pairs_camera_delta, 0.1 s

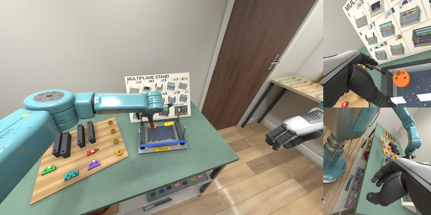R 390 122 364, 0 77 63, -100 -3 3, 26, tips 16 26 125, 24 67 126, 6 68 126. L -84 80 600, 0 79 62, 65 47 -60, 96, tips 16 12 123, 24 -104 125, 4 -105 126. Base. Head 4 39. Camera 557, 0 -77 -63

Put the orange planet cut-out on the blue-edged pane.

R: position x=+0 y=+0 z=+0 grip=-1 thumb thumb_x=+0 thumb_y=+0 thumb_z=+0 index index_x=+0 index_y=+0 index_z=+0 middle middle_x=+0 middle_y=+0 middle_z=+0 | L: position x=+0 y=+0 z=+1 rotation rx=-0.4 ry=+0.1 rz=-0.1 thumb thumb_x=+0 thumb_y=+0 thumb_z=+0 index index_x=+0 index_y=-1 index_z=+0 middle middle_x=+4 middle_y=-12 middle_z=-3 | base forward=+0 left=+0 turn_left=+0.0 | head pan=+0.1 tilt=+0.0
